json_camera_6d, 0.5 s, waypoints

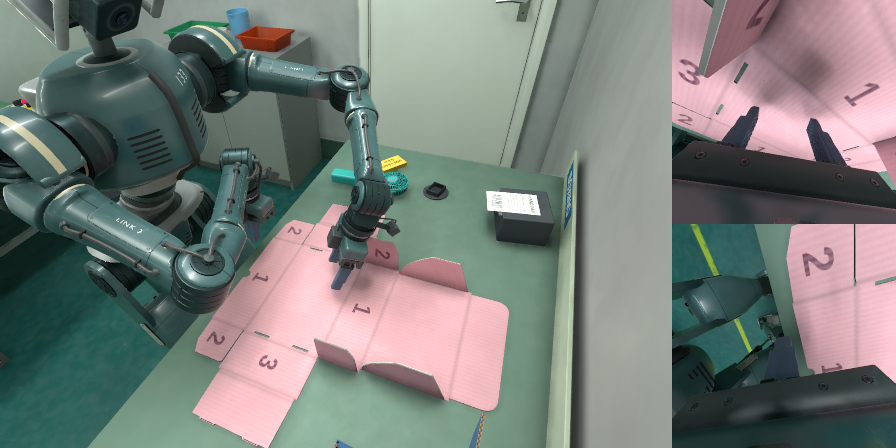R -198 28 946, 2 74 67, 90 28 -33, 0. L -1 102 851, -32 72 61, 7 66 -74, 68. Base. Camera 676, -6 -75 -66
{"right": {"position": [-0.198, 0.028, 0.946], "rotation": [0.433, -0.614, 0.660, 0.901, 0.280, -0.331], "gripper": 0.000}, "left": {"position": [-0.001, 0.102, 0.851], "rotation": [0.945, 0.192, 0.265, 0.074, 0.664, -0.744], "gripper": 0.068}, "base": [0.000, 0.000, 0.000]}

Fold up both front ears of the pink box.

{"right": {"position": [-0.206, 0.058, 0.912], "rotation": [0.611, -0.547, 0.572, 0.791, 0.397, -0.465], "gripper": 0.000}, "left": {"position": [-0.012, 0.081, 0.875], "rotation": [0.965, 0.191, 0.180, 0.013, 0.650, -0.760], "gripper": 0.027}, "base": [0.000, 0.000, 0.000]}
